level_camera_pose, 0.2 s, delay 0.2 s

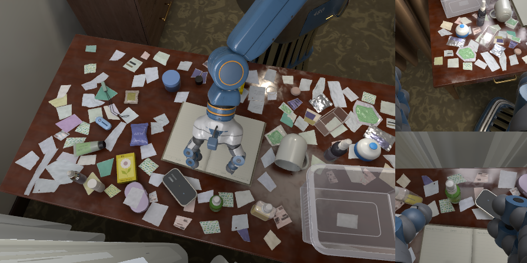R 11 615 179, -12 77 -63, -96 6 26, 60, tips 0 -42 116, 15 40 117, -15 41 117. L 607 505 593, -28 64 -72, -93 0 36, 115, tips 0 72 116, 15 -71 117, -15 -71 117. Camera 825, -4 92 38, 100 4 0
R503654295488577437404506526060t500500500i500500500m500500500 L652626398472564428407500536115t500500500i500500500m500500500

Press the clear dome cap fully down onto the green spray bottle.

done
